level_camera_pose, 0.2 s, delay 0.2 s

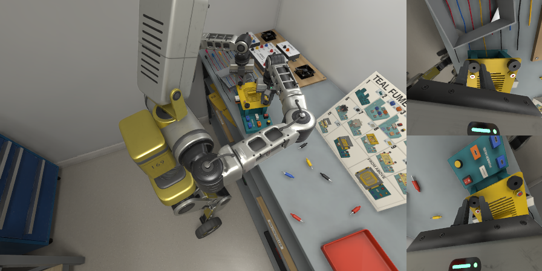R 226 685 626, 0 100 0, -99 0 15, 24. L 122 685 771, 0 100 0, 99 0 -15, 24. Base. Camera 1640, -9 83 55, 99 10 0
R556671407500600500401500515024 L531671443500600500599500485024 B500500500

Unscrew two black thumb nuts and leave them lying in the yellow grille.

R556671407500600500422500437034 L531671443500600500578500563034
